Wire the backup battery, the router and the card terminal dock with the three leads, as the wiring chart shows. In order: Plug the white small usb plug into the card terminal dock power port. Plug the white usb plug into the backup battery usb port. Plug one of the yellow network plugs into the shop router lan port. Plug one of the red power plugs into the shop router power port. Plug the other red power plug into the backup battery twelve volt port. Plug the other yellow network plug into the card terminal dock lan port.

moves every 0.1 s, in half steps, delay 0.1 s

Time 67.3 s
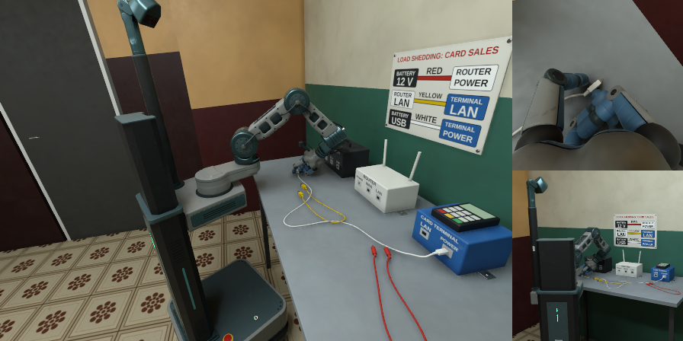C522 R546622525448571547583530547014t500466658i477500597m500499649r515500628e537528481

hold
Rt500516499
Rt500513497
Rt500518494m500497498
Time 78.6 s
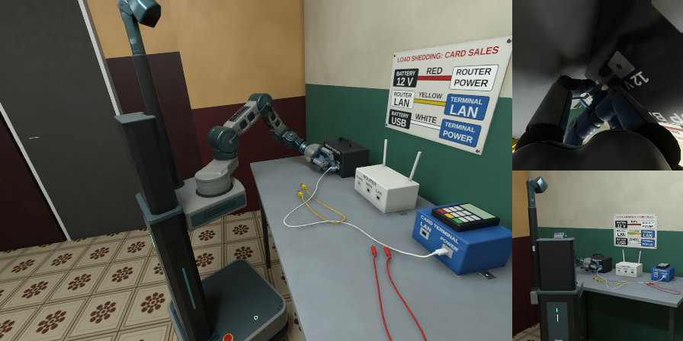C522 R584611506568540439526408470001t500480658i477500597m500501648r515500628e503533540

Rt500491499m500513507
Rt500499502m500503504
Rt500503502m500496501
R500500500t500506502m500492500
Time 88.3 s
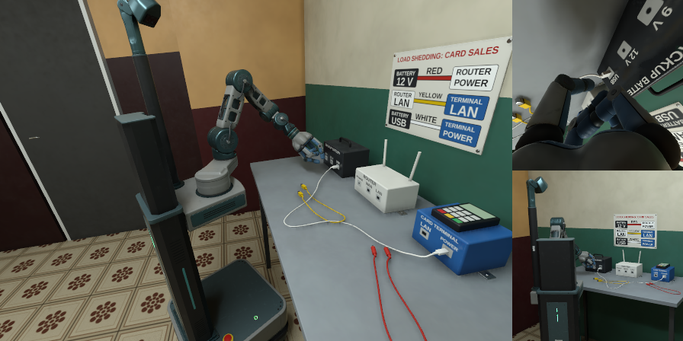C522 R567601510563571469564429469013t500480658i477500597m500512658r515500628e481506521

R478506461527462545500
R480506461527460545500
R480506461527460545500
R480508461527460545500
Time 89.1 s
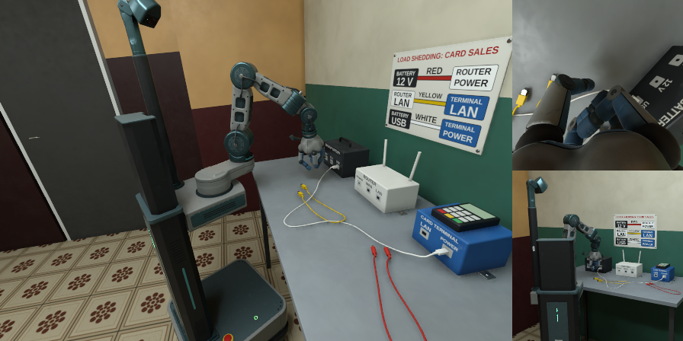C522 R556605496510597521599489502013t500480658i477500597m500512658r515500628e489500491

R482512458525462545500
R482512462525462545500
R481512464527462545500
R480514462527462545500
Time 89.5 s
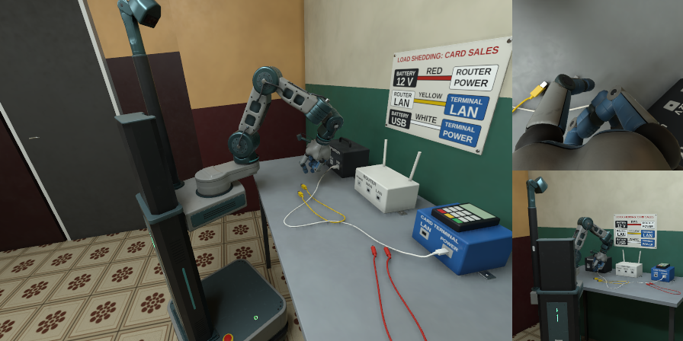C522 R551606489472589536594517530013t500480658i477500597m500512658r515500628e511507476

R481516464525462543500
R485514468521468535500
R486512474516476528500
R487508482511488517500
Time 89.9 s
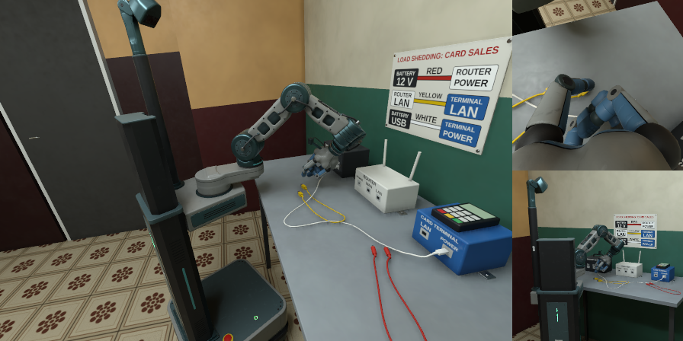C522 R547608482441572537576534555013t500480658i477500597m500512658r515500628e533522459

hold
hold
hold
hold
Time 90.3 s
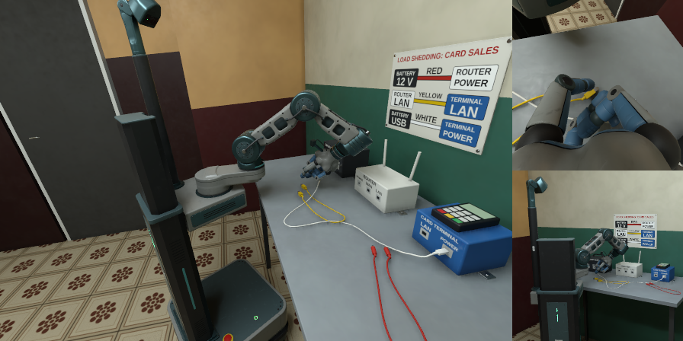C522 R546609481436568537572536559013t500480658i477500597m500512658r515500628e540529452

hold
Rt500488500m500490494
Rt500485499m500487492
Rt500484499m500488492
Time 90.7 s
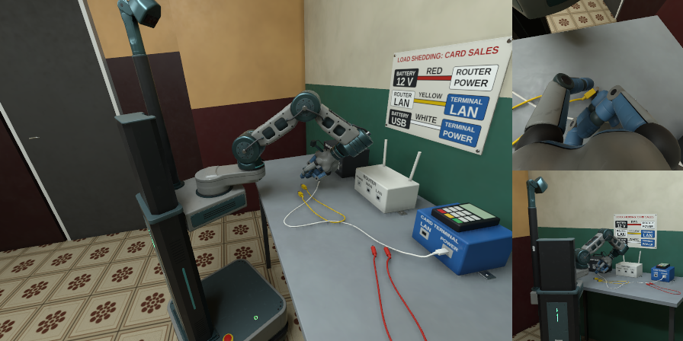C522 R546609481436567537572536559015t500474658i477500597m500508655r515500628e540529452

Rm500491493
Rt500495500
hold
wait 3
R500514502
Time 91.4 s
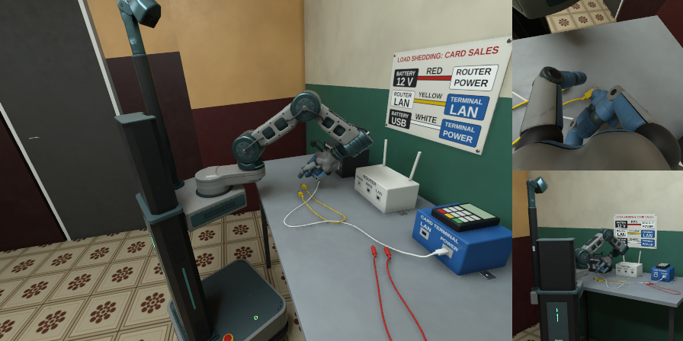C522 R546609481436567537572536559018t500461657i477500597m500498648r515500628e540529452

R502530502e495492509
R502544502500502500500e497494509
R502550498e501500508
R502542500498502498500
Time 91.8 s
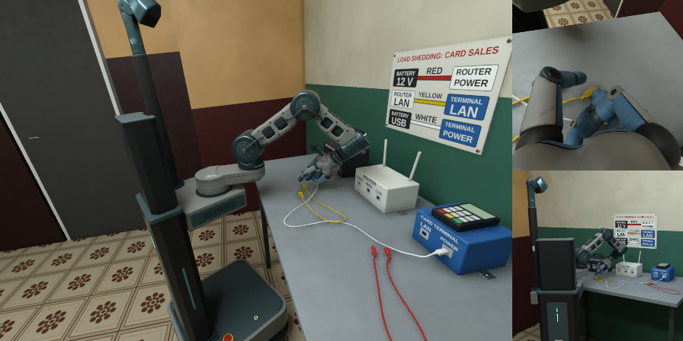C522 R546615481436567538573536559018t500461657i477500597m500498648r515500628e540529453

R504530501
R502518500
R500512502
hold
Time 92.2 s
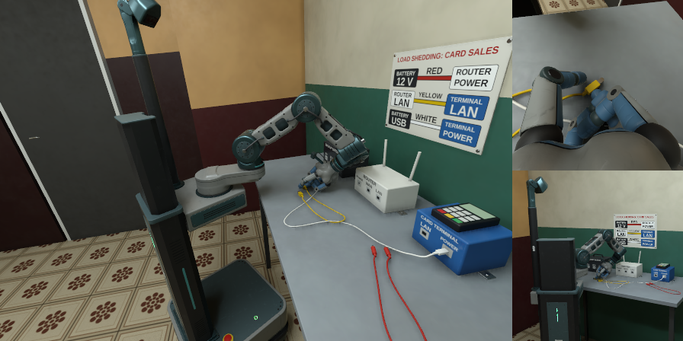C522 R546622481437567538573536558018t500461657i478500597m500498648r516500627e541530454

R502504502
hold
hold
Rt500517500
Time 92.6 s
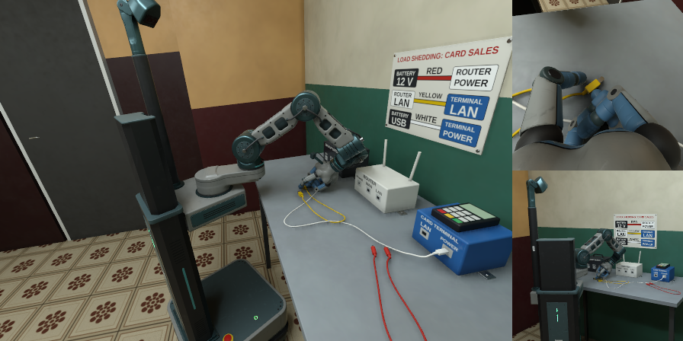C522 R546622481437568538574536557017t500461657i478500596m500498648r517500627e541530454

hold
hold
Rt500512499m500497498
Rt500516496m500495496
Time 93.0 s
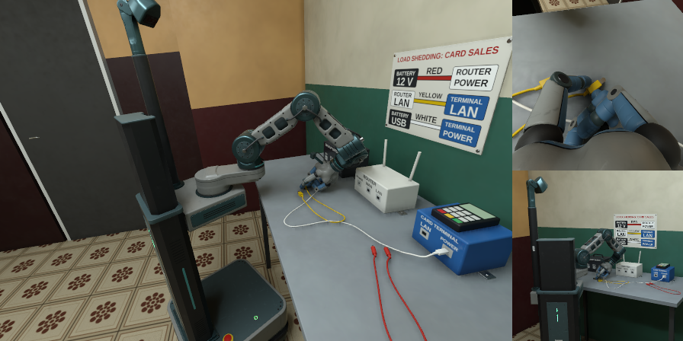C522 R546622481437568538574536557007t500473659i478500596m500498648r516500627e540529455

Rt500520494m500493495
Rt500521491m500490493
Rt500522488m500488491
Rm500486490
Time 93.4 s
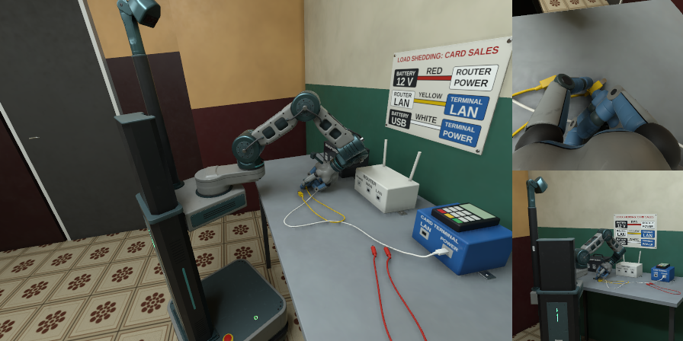C522 R546622481437568537573536558004t500476660i478500596m500499649r516500627e541530454

hold
hold
R500502502
R500496502
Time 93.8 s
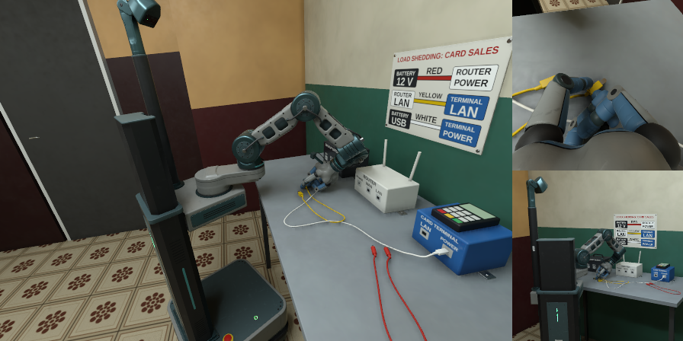C522 R546622481437568537573536557004t500476659i478500596m500499648r516500627e541530454

R500486502
R500476500
R500470500
R500470498
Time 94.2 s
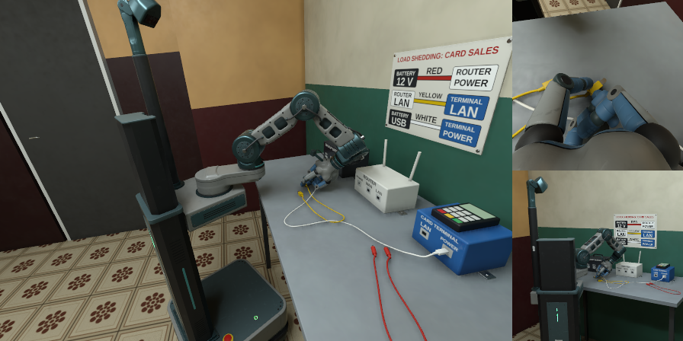C522 R546618481437568538574536558004t500476659i478500596m500500649r516500628e540529454

R498480498
hold
hold
hold
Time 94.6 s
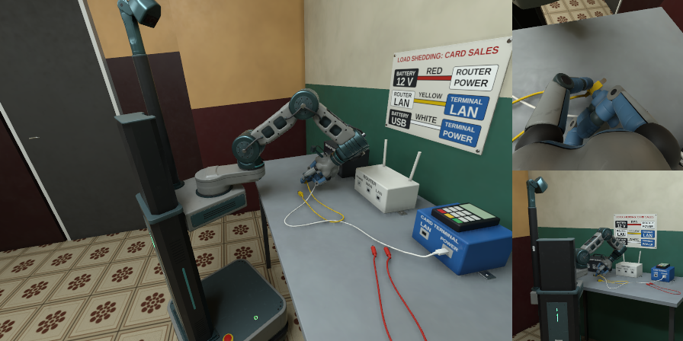C522 R546615481437568538573536558004t500476659i478500596m500500649r516500628e539528454

hold
R502486500500502500500
R504472497497504496500
R506468489495508491500
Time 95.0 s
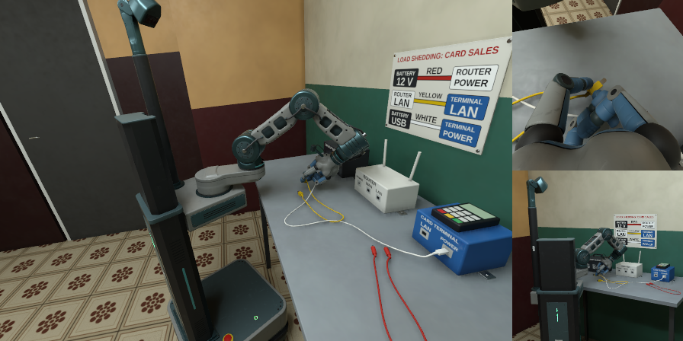C522 R546613481438568538574536557004t500476659i478500596m500500649r516500628e539528453

R509472480492514485500
R514480474489520479500
R516488469484522476500
R516492469484522474500
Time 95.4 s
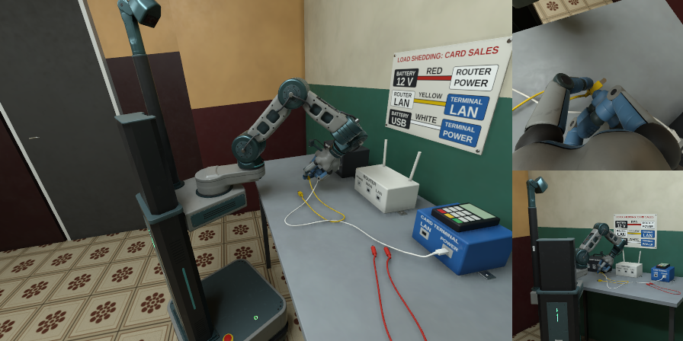C522 R549608477451577540584530545004t500476659i478500596m500500649r516500628e530518454

R516494469484522474500
R518494469482522474500
R518494469482522474500
R516494471482522474500
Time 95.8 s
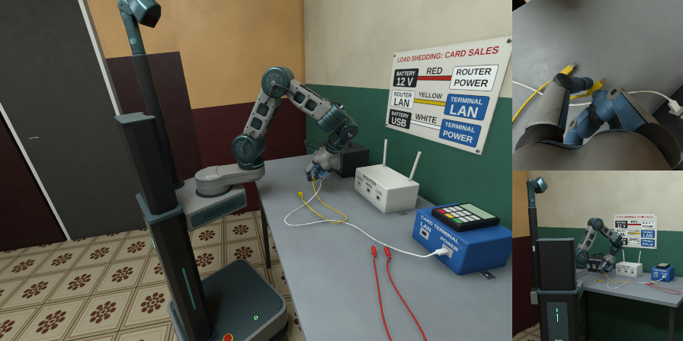C522 R553608471470588538593519530004t500476659i478500596m500500649r516500628e518508457

R516494471484522474500e446476530
R516496471484522474500
R516496471484522474500
R518498469482524474500
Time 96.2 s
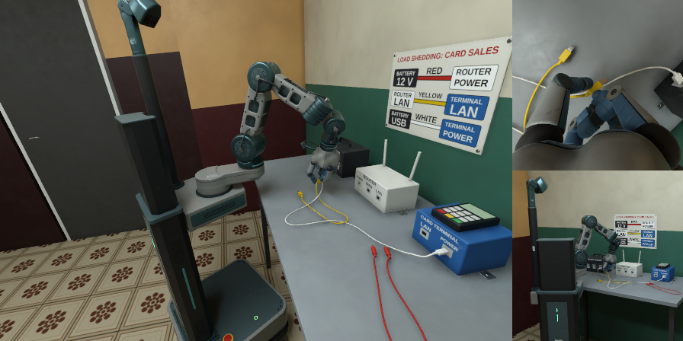C522 R557607464496596529599501511004t500476659i478500596m500500649r516500628e507503462

R518498469482524474500
R516500471484522474500
R516500471484522474500
R516500471484522476500
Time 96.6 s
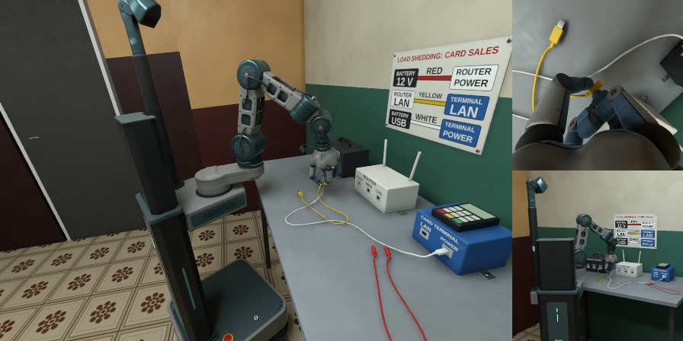C522 R562607457518597517598482495004t500476659i478500596m500500649r516500628e498500467

R516500473484522476500
R518500471484524474500
R518500471484524474500
R516500473484522474500e490500528
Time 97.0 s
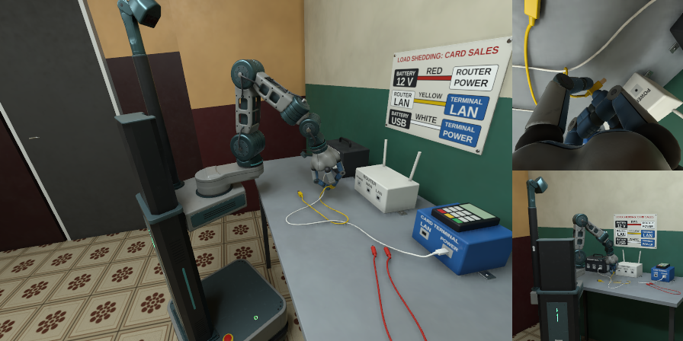C522 R566607450537593501591464482004t500476659i478500596m500500649r516500628e493499472

R516500473484522474500e498502529
R516502473484524474500e504504526
R518504471484524474500e511506519
R518506471484522474500e518508513
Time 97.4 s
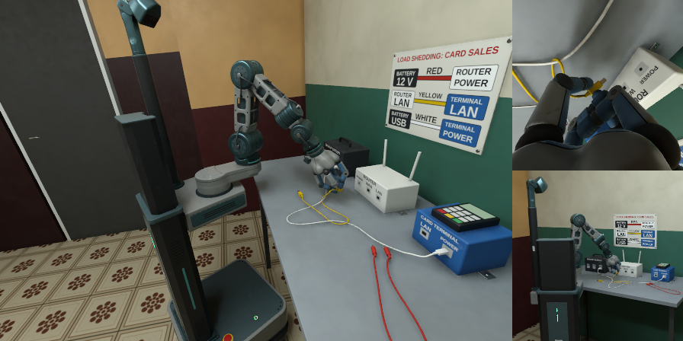C522 R570607444553584484579445473004t500476659i478500596m500500649r516500628e492500477

R518506473484524474500e524512513
R518504473484524474500e528516512
R518504473484524474500e532522511
R518506471484524474500e538528511
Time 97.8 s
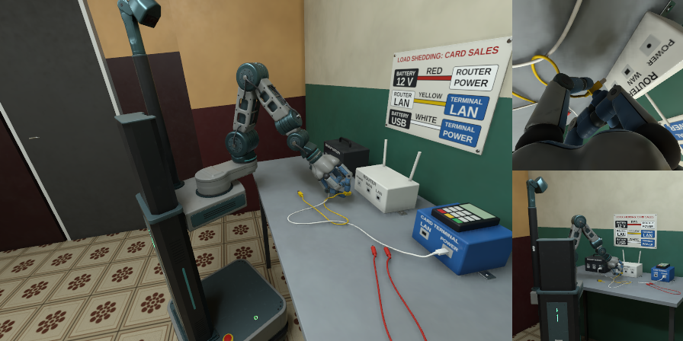C522 R574607437563570465562428468004t500476659i478500596m500500649r516500628e497502479

R518508473484524474500
R520506473482524474500
R522506474484522476500
R529508479487518478500
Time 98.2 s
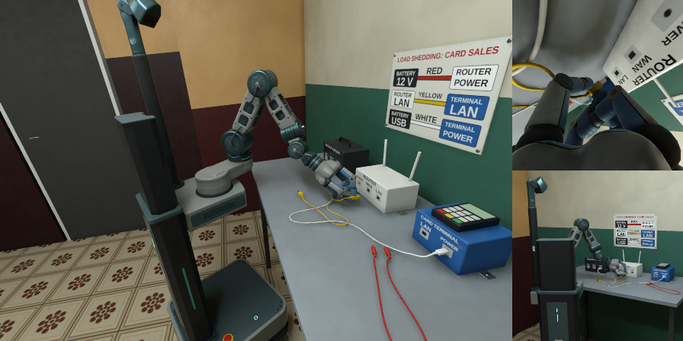C522 R578608430567553447542415468004t500477659i478500596m500500649r516500628e506509481

R534510485489514483500
R536510495492510489500
R533508501
R521506503
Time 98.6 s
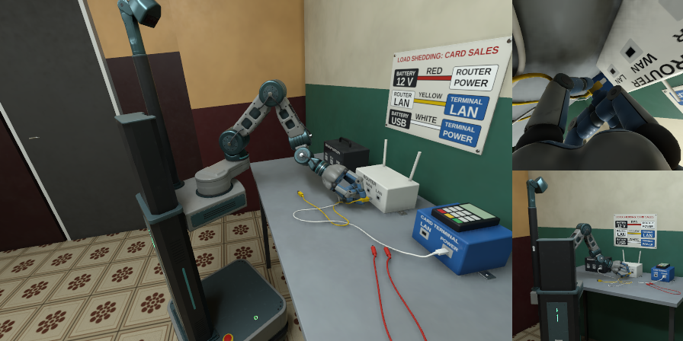C522 R585609428567542439531409471004t500477659i478500596m500500649r516500628e515518485

hold
hold
hold
R506500501
R512502500498500498500
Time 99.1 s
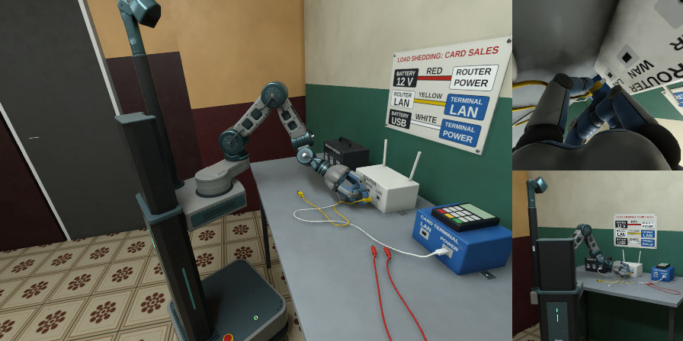C522 R587610428567542438530409471004t500477659i478500596m500500649r516500628e517520486

R516502500497498496500
R514502502
R512500502
R508500503
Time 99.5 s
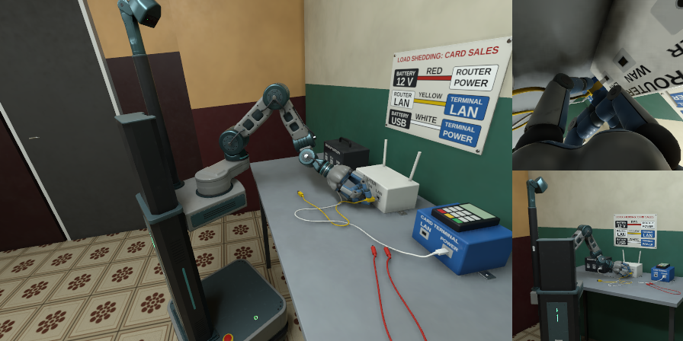C522 R590610428568540438529408472004t500477659i478500596m500500649r516500628e518522486

R506500501
R506500499
hold
hold
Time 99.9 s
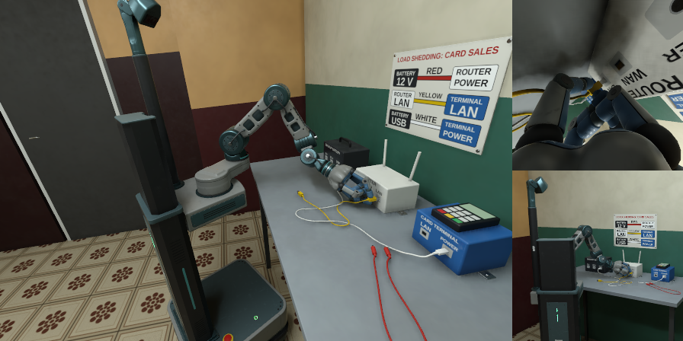C522 R591610428568540438529408472004t500476659i478500596m500500649r516500628e519523486

hold
Rt500506498m500493495
Rt500509497m500489493
Rt500513495m500487491
R502500500t500517492m500487490
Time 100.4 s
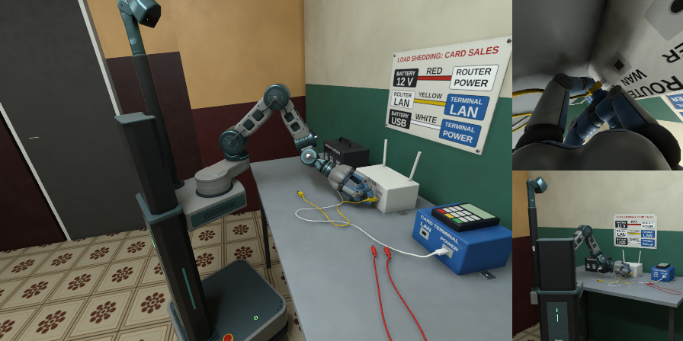C522 R591610428568540438529408472005t500475659i478500596m500500649r516500628e519523486

Rt500521490m500486490
Rt500525487m500486489
hold
hold
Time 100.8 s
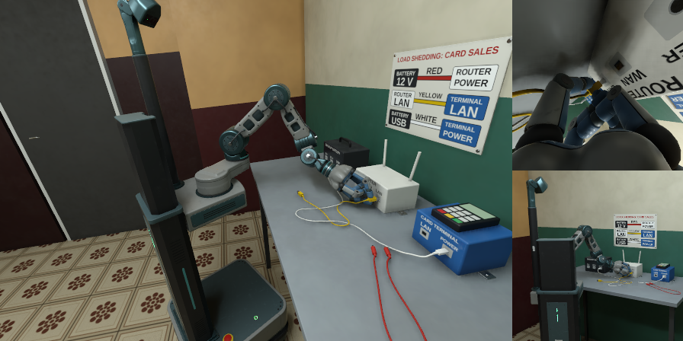C522 R591610428568540438529408472004t500476659i478500596m500499649r516500628e519523486

Rt500506497m500494496
Rt500509496m500490494
Rt500513495m500488493
Rt500517493
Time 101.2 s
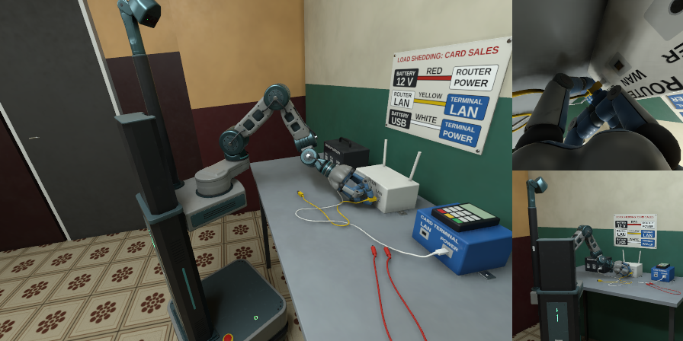C522 R591610428568540439529408472005t500475659i478500596m500500649r516500628e519523486

Rt500521490m500487492
R502500500t500525487m500486490
R506500499
R508500501
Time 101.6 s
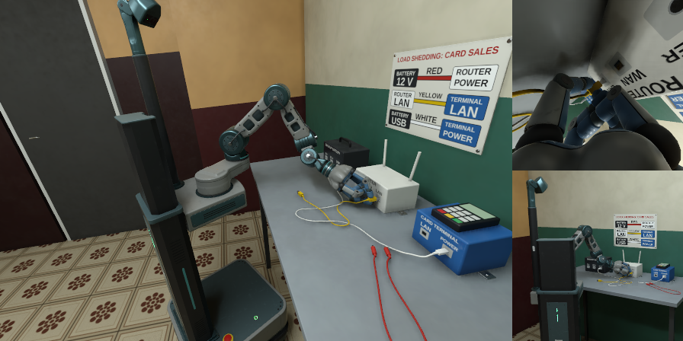C522 R591610428568540438529408472004t500476659i478500596m500500649r516500628e519523486

R508500501t500507497m500494495
R510500501t500510496m500491493
R512500500t500514494m500489491
Rt500519492m500486490
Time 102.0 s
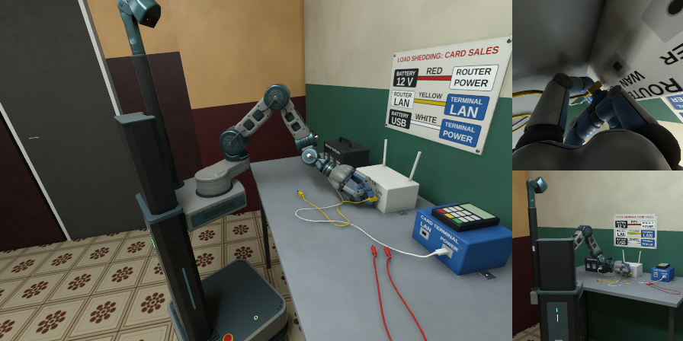C522 R592610429568540438529409472005t500475659i478500596m500499648r516500628e520523486

Rt500523489
Rt500526487
hold
hold
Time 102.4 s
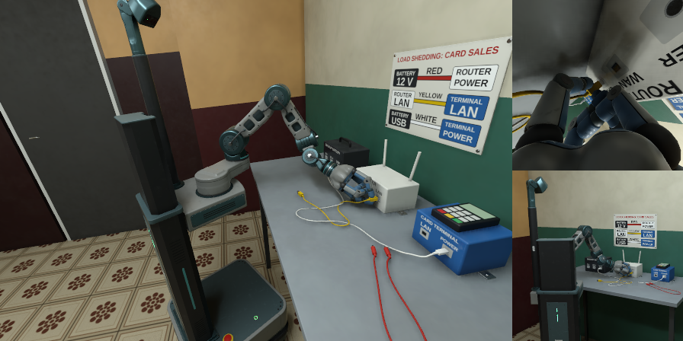C522 R593610429568541438529409472004t500476659i478500596m500499648r516500628e520523486

R510500501t500507497m500494497
R512500500t500510496m500491495
R514500500t500513494m500488494
R516500502t500518492m500489494
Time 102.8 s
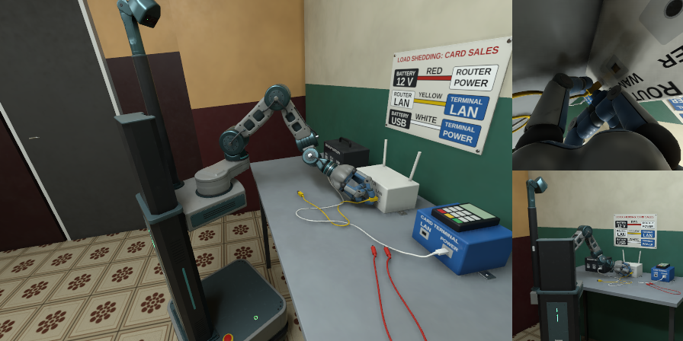C522 R593610428567541438529409472005t500475659i478500596m500499648r516500628e520523486

R520500501t500522489m500488493
R522500501t500527486m500487491
hold
R514502500
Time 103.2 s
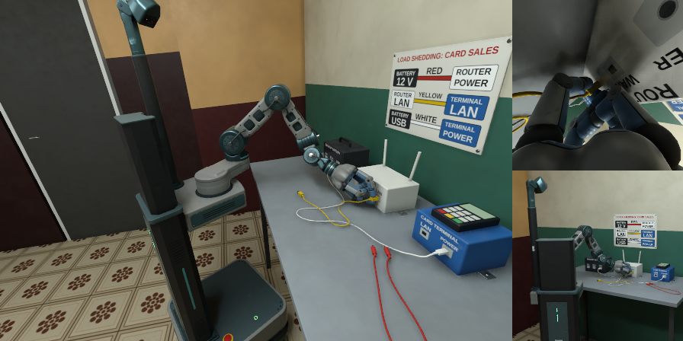C522 R594610429567541438530409472004t500475659i478500596m500498648r516500628e520523487

Rt500508497m500496497
Rt500512496m500493495
Rt500516494m500491493
Rt500520492m500489493
Rt500524489m500488492
R508500501t500527486m500488493
R502500500
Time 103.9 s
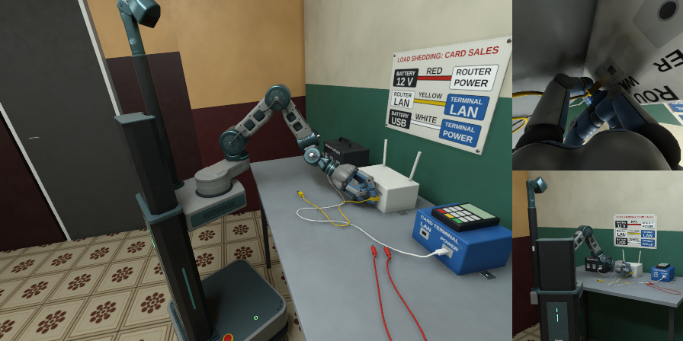C522 R594610429567541438530409472004t500476659i478500596m500499648r516500628e521523487

R498500498
R493500497t500506497m500494497
R493500497t500509495m500491495
Rt500512493m500488492
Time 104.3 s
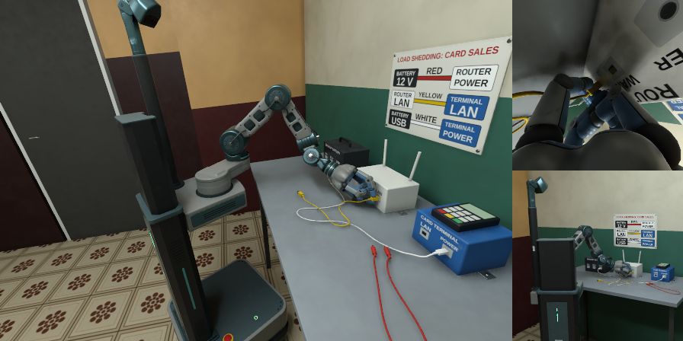C522 R594610429568540439529408472005t500476659i478500596m500500649r516500628e520523486

R494502499t500517491m500487491
Rt500521489m500486489
Rt500525487m500485488
Rt500498499m500511508
Rt500485499m500517509
Rt500487497m500518509
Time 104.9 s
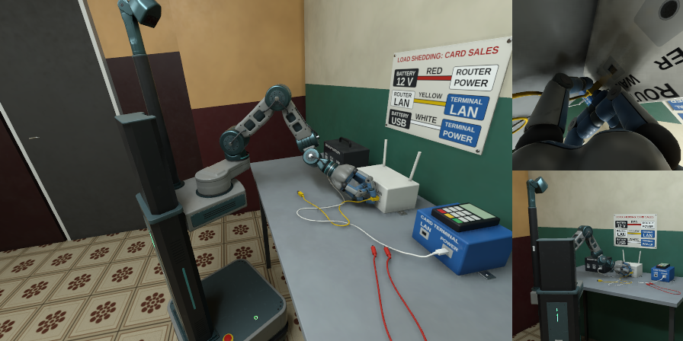C522 R594610429568540439528408472005t500475659i478500596m500500649r516500628e520523486

Rt500485498m500518508
Rt500499500i499500502m500504503
Rt500505501m500497500
Rt500508501m500490497
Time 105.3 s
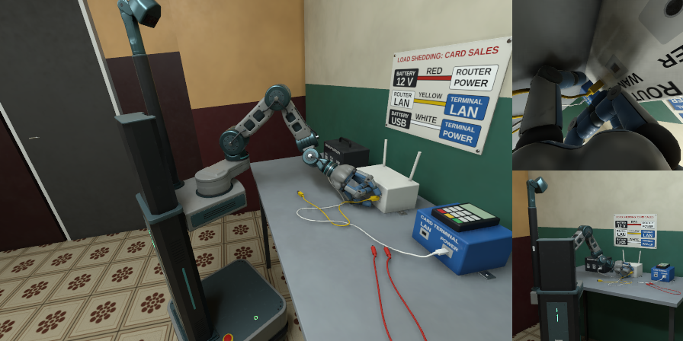C522 R593610428568540438529408472039t500460656i478500596m500519659r516500628e520523486

Rt500506501
Rm500496499
Rm500500501
Rt500501500m500502501
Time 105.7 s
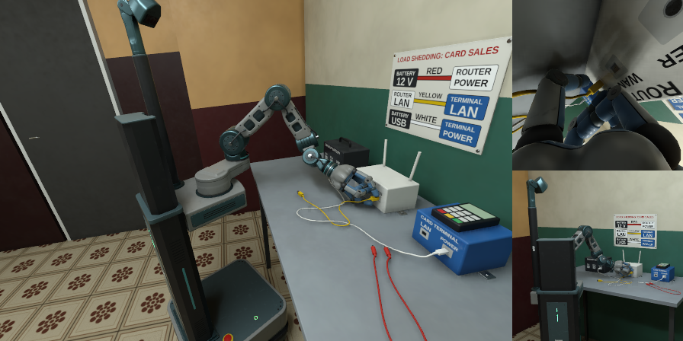C522 R593610428568540438529408472023t500469658i478500596m500511658r516500628e520523486

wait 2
R497500509i499500501
R495498519
R491496534
R484490541
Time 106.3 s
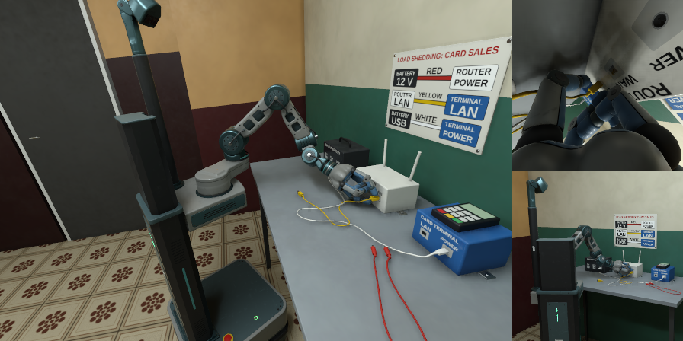C522 R592610431568540439529408472023t500469658i478500596m500512658r516500628e519523488

R474470540
R465450536
R461428526
R468416519
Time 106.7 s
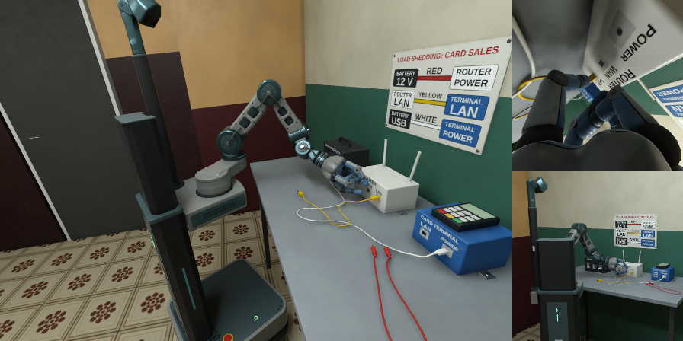C522 R586602439568540439529408472023t500469658i478500596m500512658r516500628e512518495

R481406509
R492404503
R498418500
R500438500
